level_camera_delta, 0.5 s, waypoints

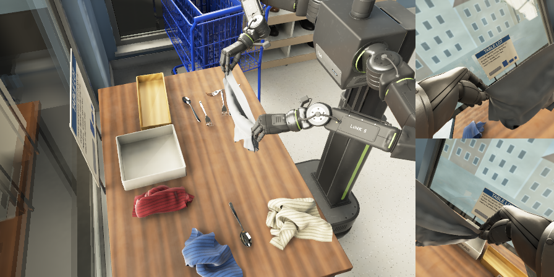R 50 774 1044, -26 88 -40, -83 -42 -38, 0, tips 13 40 103, 19 44 106, 4 40 107, -11 39 102, -23 40 92. L 129 774 734, -42 88 23, 90 42 7, 0, tips 10 -41 103, 19 -45 106, 1 -43 106, -11 -39 103, -23 -40 92. Base. Camera 1906, -2 74 68, 100 3 0

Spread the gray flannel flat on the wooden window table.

R500500500t504528483i497480490m500488493r500501500l500500500 L500500500500500499500t507472483i497521489m504510494r500500500l500500500 B500501500
